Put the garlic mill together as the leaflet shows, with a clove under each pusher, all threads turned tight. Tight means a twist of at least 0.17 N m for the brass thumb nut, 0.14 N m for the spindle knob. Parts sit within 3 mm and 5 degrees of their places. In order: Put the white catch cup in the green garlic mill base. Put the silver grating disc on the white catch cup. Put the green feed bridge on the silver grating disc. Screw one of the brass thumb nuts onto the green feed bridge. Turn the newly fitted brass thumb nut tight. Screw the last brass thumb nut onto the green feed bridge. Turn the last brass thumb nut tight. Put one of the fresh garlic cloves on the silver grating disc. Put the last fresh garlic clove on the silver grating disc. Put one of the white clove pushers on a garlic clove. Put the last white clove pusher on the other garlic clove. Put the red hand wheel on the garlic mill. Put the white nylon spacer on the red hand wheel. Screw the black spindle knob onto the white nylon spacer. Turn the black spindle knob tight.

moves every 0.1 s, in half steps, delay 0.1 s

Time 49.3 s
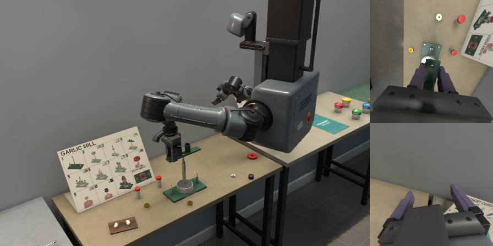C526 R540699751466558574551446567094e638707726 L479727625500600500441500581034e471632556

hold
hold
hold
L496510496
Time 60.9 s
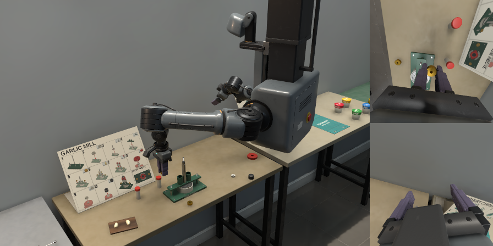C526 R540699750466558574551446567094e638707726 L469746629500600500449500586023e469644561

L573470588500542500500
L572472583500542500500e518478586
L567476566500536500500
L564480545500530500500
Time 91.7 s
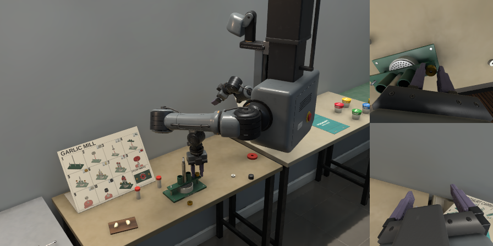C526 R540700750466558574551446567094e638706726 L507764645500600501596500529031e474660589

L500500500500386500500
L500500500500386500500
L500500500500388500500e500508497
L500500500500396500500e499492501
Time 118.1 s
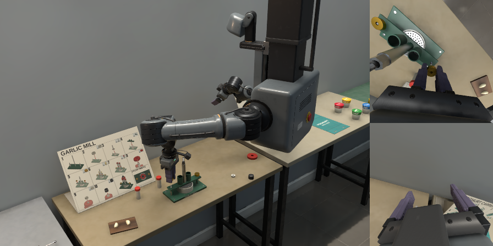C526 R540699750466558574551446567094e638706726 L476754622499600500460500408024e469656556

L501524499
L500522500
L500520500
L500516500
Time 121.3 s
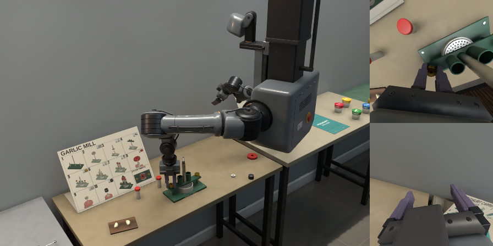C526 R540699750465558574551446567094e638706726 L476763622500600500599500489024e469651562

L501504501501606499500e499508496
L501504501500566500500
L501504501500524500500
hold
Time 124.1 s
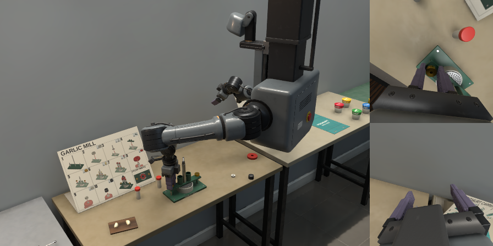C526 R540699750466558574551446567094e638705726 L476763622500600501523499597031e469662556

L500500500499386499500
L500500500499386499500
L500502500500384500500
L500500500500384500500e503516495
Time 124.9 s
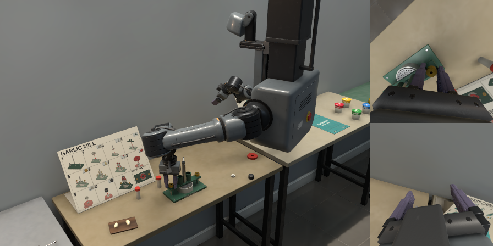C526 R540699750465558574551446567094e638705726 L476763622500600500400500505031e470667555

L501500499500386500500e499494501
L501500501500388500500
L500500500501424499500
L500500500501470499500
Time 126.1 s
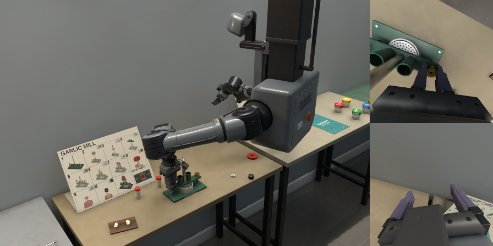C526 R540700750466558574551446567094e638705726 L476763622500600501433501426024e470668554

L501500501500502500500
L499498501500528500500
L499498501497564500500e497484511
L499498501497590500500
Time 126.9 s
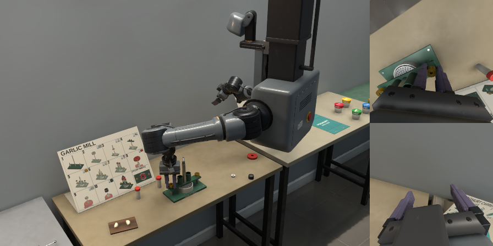C526 R540700750466558574551446567094e638705726 L476763622500600499401500513024e470664556

L500498503500614500500e497478508
L501498501501616499500
L501498501500614500500
L501498501500614500500e498478510
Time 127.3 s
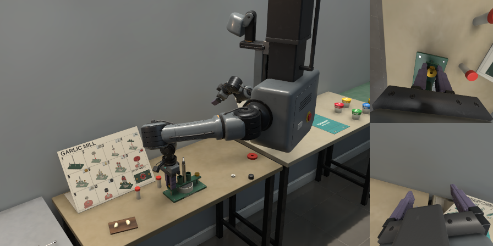C526 R540700750466558574551446567094e638705726 L476763622500600500447500585024e469661558

L501498501501616499500
L501498501500616500500
L501498501499614499500e499476514
L500498500499614499500
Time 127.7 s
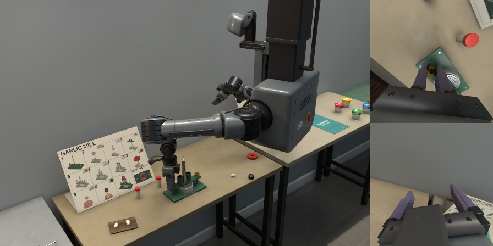C526 R540699750466558574551446567094e638705726 L475763622500600500531500595024e469656560

L500498500500616500500
L500498500500614500500
Re501500499 L500498500499614499500e500490506
L500498500499614499500
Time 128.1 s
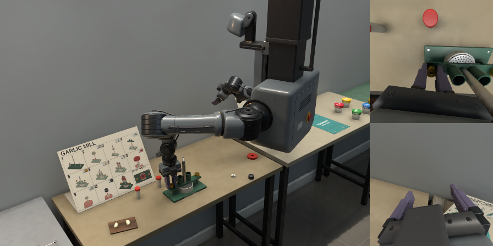C526 R540699750466558574551446567094e638706726 L476763622500600500593500536024e469652562

L500498500500614500500e500502500
L500498500500616500500
Re499498501 L500498500499612499500e500502497
L500498500499576499500
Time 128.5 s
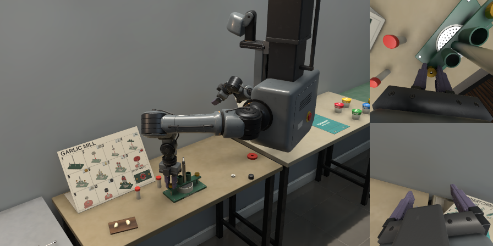C526 R540700750466558574551446567094e638705726 L476764622500600500587500451024e469651563

Le499508496
hold
L500498500500500500500
hold
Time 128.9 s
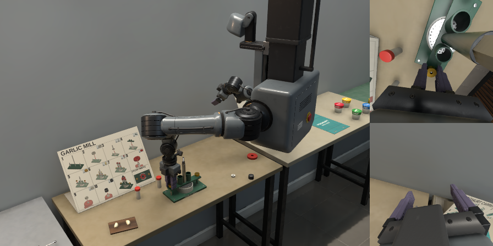C526 R540699750465558574551446567094e638706726 L476764622499600500574500433024e469653562

L500498500500500500510
L500498500500500500507
hold
hold
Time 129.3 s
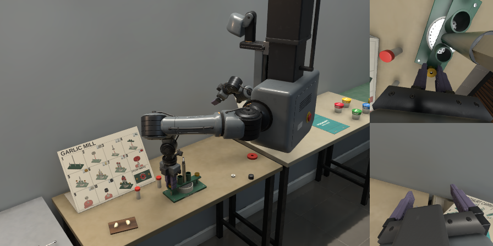C526 R540699750465558574551446567094e638706726 L476764622499600500574500433024e469653562

hold
hold
L499500499499498499500
L499498499500472497500
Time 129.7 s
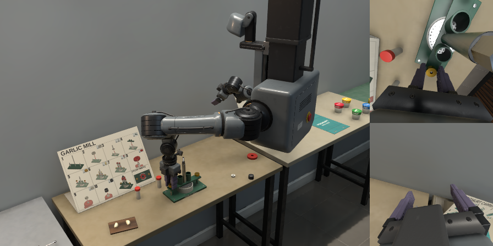C526 R540699750466558574551446567094e638706726 L476763622500600500574500433031e469653562

L500498500501438499500
L500498500500410500500
L501500499500394500500
L500500500500388500500e500514492
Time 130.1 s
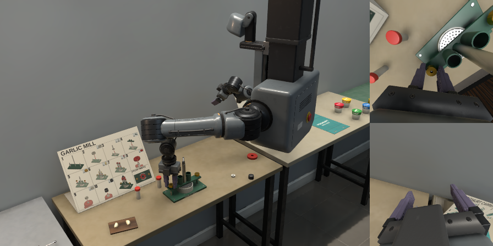C526 R540700750466558574551446567094e638706726 L476763622501600500598499480031e469655560

Re501494501 L500500500499386501500
L499498501499384501500
L501500501500384500500
L501502499500386500500
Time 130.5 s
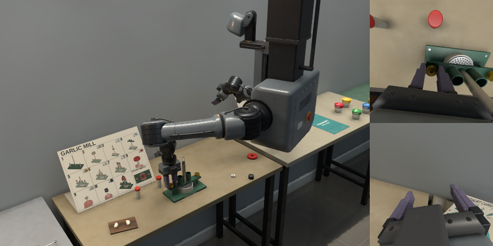C526 R540699751466558574551446567094e638705727 L475763622500600500578500563031e469658558

L499500499500386500500
L500500500499384499500
L500500500499386499500
L500500500499386501500e501510499
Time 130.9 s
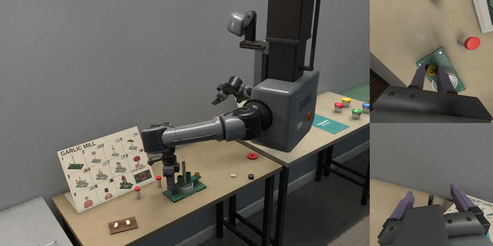C526 R540699750466558574551446567094e638705727 L476763622501600500502500600031e469664556

L500500500499386501500
L500500503500386500500
L500502500500386500500e500500500
L499500499500384500500
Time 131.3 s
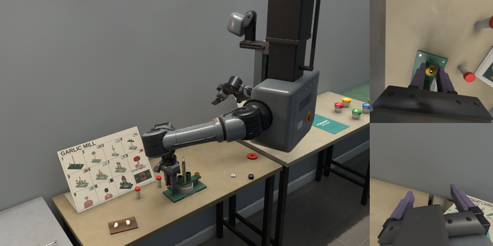C526 R540699750466558574551446567094e638705727 L476763622501600500424500565031e470667555

L499498501500386500500e500500500
L501502499499386499500e498492504
L500500500499386499500
L500500500499384499500e501508499
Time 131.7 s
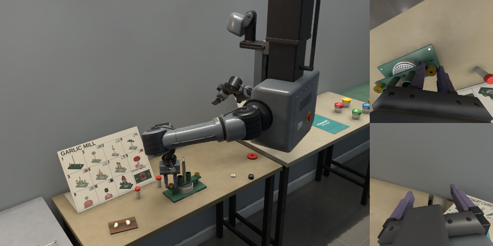C526 R540699750466558574551446567094e638705727 L476763622501600500401501483031e470666555

L501500499500388500500e500498503
L500498500500426500500
L499500501500472500500
L500502500
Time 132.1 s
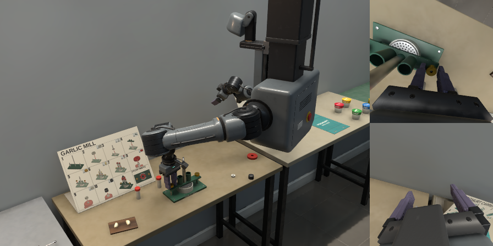C526 R540699750466558574551446567094e638705727 L475763622501600500433501426031e470666555

hold
L500500500500500500469
hold
hold
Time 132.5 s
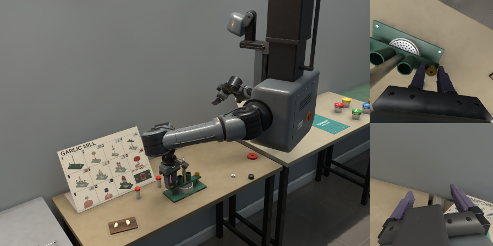C526 R540699750466558574551446567094e638705727 L475763622501600500433501426031e470666555

hold
hold
hold
L500500500500502500500
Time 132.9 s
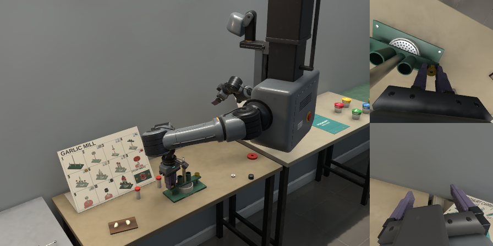C526 R540699750466558574551446567094e638705727 L476763622501600500433501426024e470666555

L501500499500528500500e498490507
L501500499499562501500
L501500499499590501500
L501500499500606500500
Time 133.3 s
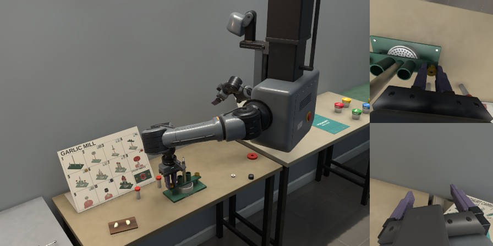C526 R540699751466558574551446567094e638705727 L476763622500600500413500451024e470665556

L501500499500612500500e497478508
L501500499500614500500
L501500499500616500500
L501500499500614500500e498480510
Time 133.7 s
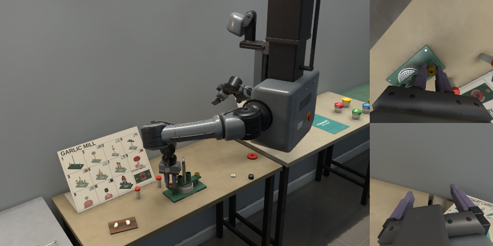C526 R540699751466558574551446567094e638705727 L476763622500600500406500534024e469661557

L501500499500614500500
L500500500500614500500
L500500500500614500500e499482511
Re499502499 L500500500500616500500
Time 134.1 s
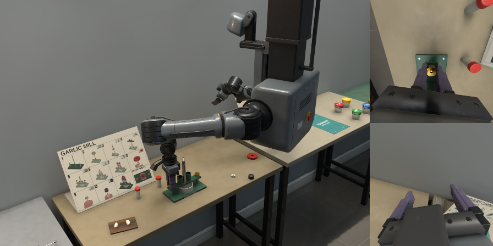C526 R540700750466558574551446567094e638705727 L476763622500600499466500594024e469657559

L500500500501616499500e498478510
L500500500501614499500
L500500500500614500500
L500500500500614500500e500492506
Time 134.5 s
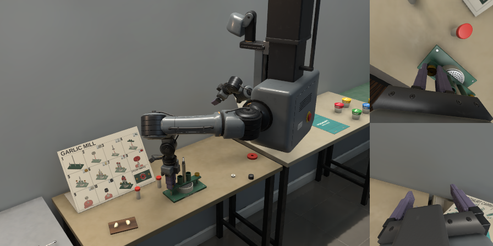C526 R540699750465558574551446567094e638705726 L476763622500600500560500580024e469652562

L500500500500614500500
L500500500500616500500e500502500
L501500501500616500500
L501500501500614500500e500506500
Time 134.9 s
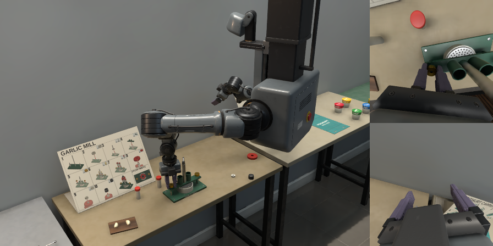C526 R540700750466558574551446567094e639705726 L476763622500600500599500515024e469651562

L501500501500614500500
Re501500501 L501502501499612499500e500504497
L501500501499576499500
L501500501500528500500
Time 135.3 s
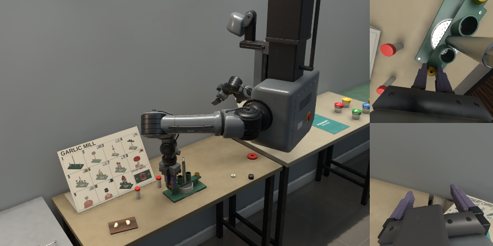C526 R540700750465558574551446567094e638705727 L476763622500600500578500438024e469652562

hold
hold
L503500500500500500510
L503500500500500500507
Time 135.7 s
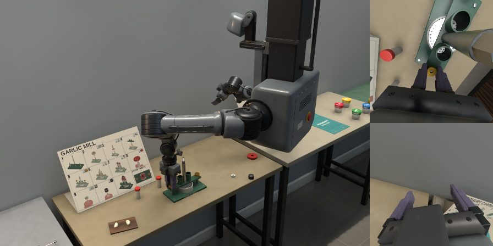C526 R540699750465558574551446567094e638705727 L476763622500600500574500433024e469652562

hold
hold
hold
hold
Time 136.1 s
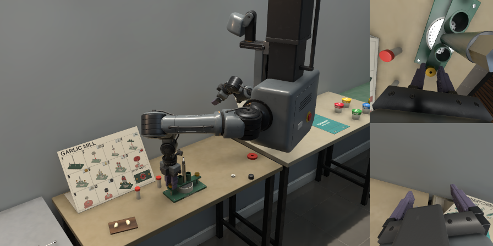C526 R540699750466558574551446567094e638705727 L476763622500600500574500433031e469652562

L499500501500486500500
L500502500501454499500
L500502500501424499500
L500500500499402499500
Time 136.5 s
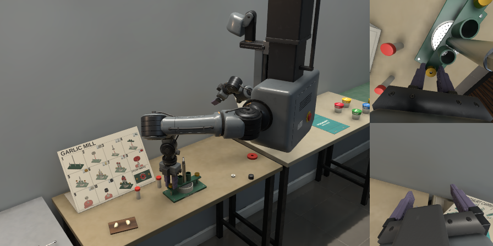C526 R540699751466558574551446567094e638705727 L476763622500600500588500453031e469653561

L500500500499390499500
L500500500500386500500
L500500500499386501500
L500500500500386500500
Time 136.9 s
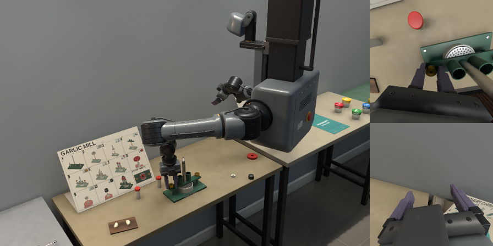C526 R540699750466558574551446567094e638705727 L476763622501600500594499534031e469658558

L500500500500386500500e502516493
L500502500500386500500
L500500500500386500500
L500500500499386499500
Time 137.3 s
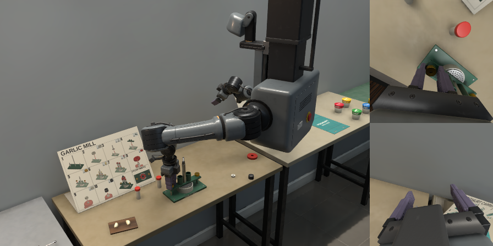C526 R540699750466558574551446567094e638705727 L476763622500600501534499594031e469662556

L500500500497386500500e501512499
L500500500499384501500
L500500500500386500500
L500502500500386500500e501506499
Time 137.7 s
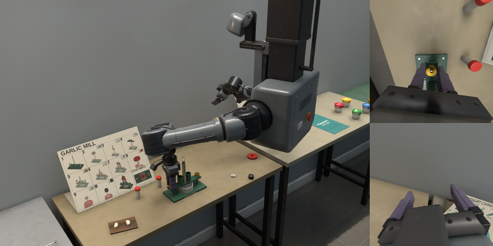C526 R540699751466558574551446567094e638705727 L476763622500600500449500586031e470666555

L500500500499384499500e498492504
L500498503500384500500
L500500500500386500500e501506499
L501502499499386499500e500498503
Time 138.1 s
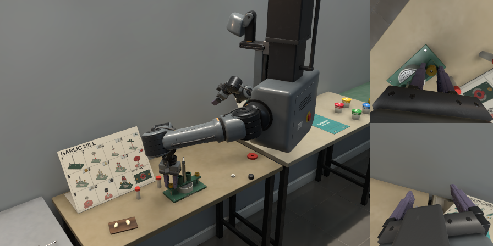C526 R540699751466558574551446567094e638705727 L476763622500600500401500516031e470667555

L500500500499386499500
L500498500500386500500e502508496
L500500497500404500500
L500500500500448500500
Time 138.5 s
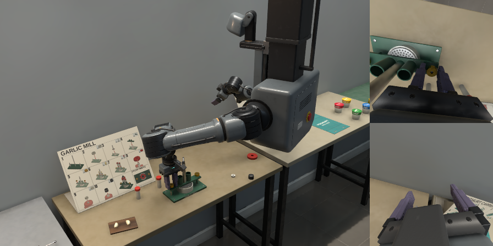C526 R540700750466558574551446567094e638705727 L476763622500600500423500436031e470668555

hold
hold
hold
L500500500500500500469
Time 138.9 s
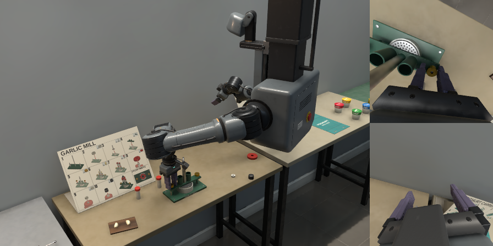C526 R540699750466558574551446567094e638705727 L476763622500600500433501425031e470669554

L500500500
hold
hold
hold
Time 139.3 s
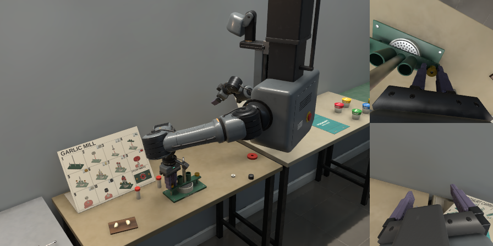C526 R540699750465558574551446567094e638705727 L476763622500600500433500425024e470669554

hold
L501500501500514500500e497486505
L500500500500546500500e495474512
L500500500500578500500
